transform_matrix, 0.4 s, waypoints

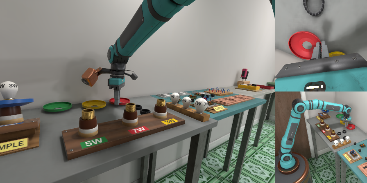R 838 -10 781, 0 0 -100, -80 61 0, 5. Camera 226 237 978, 84 -50 -21, -50 -87 5
matrix: -0.606 -0.795 0.000 0.838 -0.795 0.606 0.003 -0.010 -0.002 0.001 -1.000 0.781; gripper: 0.005

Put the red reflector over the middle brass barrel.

matrix: -0.624 -0.782 -0.002 0.839 -0.782 0.624 0.003 -0.010 -0.001 0.003 -1.000 0.788; gripper: 0.000
